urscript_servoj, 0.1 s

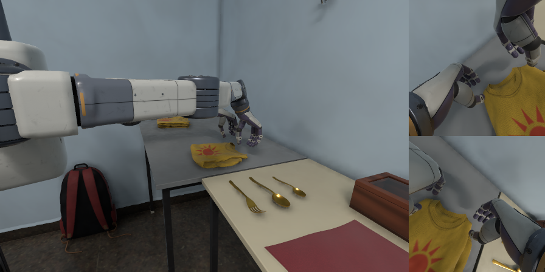R joints 87 0 -91 35 70 -71 54, 746 -40 853, -20 6 -98, 94 -26 -21, 31, tips 15 24 124, 21 70 125, 4 70 125, -12 70 122, -27 72 109. L joints 65 13 -48 57 38 -62 17, 774 91 850, 10 -3 -99, -96 26 -10, 32, tips 15 -24 125, 21 -70 125, 4 -70 125, -13 -71 122, -27 -73 110. Torso joints 598. Camera 144 -613 1142, 54 78 -31, 82 -57 0
servoj([1.5237, 0.0055, -1.5951, 0.6180, 1.2143, -1.2457, 0.9478]) # right
rq_move(172) # right
set_thumb([0.015, 0.024, 0.124]) # right
set_index([0.021, 0.070, 0.125]) # right
set_middle([0.004, 0.070, 0.125]) # right
set_ring([-0.012, 0.070, 0.122]) # right
set_little([-0.027, 0.072, 0.109]) # right
servoj([1.1410, 0.2220, -0.8395, 1.0005, 0.6655, -1.0834, 0.2898]) # left
rq_move(171) # left
set_thumb([0.015, -0.024, 0.125]) # left
set_index([0.021, -0.070, 0.125]) # left
set_middle([0.004, -0.070, 0.125]) # left
set_ring([-0.013, -0.071, 0.122]) # left
set_little([-0.027, -0.073, 0.110]) # left
set_torso([0.598])

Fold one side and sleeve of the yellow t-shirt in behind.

servoj([1.5136, 0.0144, -1.5782, 0.6120, 1.2270, -1.2197, 0.9043]) # right
rq_move(173) # right
set_index([0.021, 0.069, 0.125]) # right
set_middle([0.004, 0.071, 0.125]) # right
set_ring([-0.012, 0.071, 0.122]) # right
set_little([-0.027, 0.073, 0.110]) # right
servoj([1.1489, 0.2113, -0.8267, 0.9589, 0.7015, -1.0775, 0.2556]) # left
rq_move(172) # left
set_thumb([0.015, -0.024, 0.124]) # left
set_ring([-0.013, -0.070, 0.122]) # left
